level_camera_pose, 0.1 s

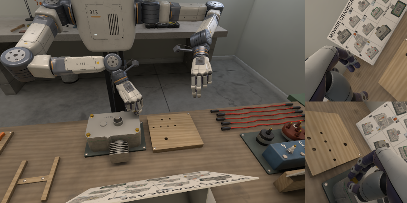R -63 490 534, 3 100 -2, 69 -4 -72, 6, tips 18 37 124, 24 55 125, 6 60 124, -10 40 64, -21 39 58. L 195 386 542, 15 94 -30, 29 25 92, 50, tips 15 -15 124, 24 -79 126, 6 -79 125, -10 -40 66, -21 -39 60. Base. Camera 604, 2 63 77, 100 -3 0
R484622383503600498569496428006t500500500i500500500m500500500r500500500l500500500 L549596385515594470529525592050t500500500i500500500m500500500r500500500l500500500 B500500500

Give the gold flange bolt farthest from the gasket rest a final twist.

R484625383503600497563496422000t498510497i498495498m500495499r500500497l501501497 L549597385515594470529525592050m500499500r500500499
